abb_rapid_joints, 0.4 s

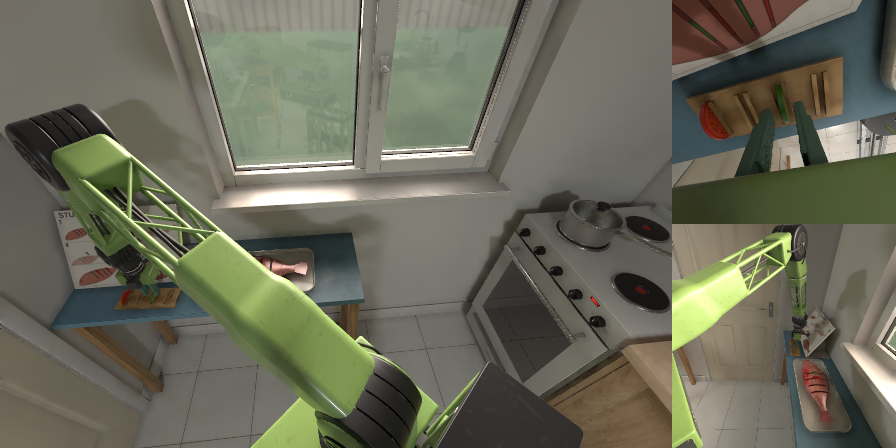R joints -13 62 96 0 23 55, 888 187 35, 0 0 -100, -67 -74 0, 26. Torso joints 816. Camera -2 136 942, 52 -51 -68, -71 -71 0
MoveAbsJ [-12.7,61.6,95.6,-0.2,22.9,55.2], vmax, fine, tool0;
g_MoveTo 26.0;
Set_torso [815.6];

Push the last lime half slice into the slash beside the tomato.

MoveAbsJ [-12.8,62.3,95.4,-0.2,22.4,55.2], vmax, fine, tool0;
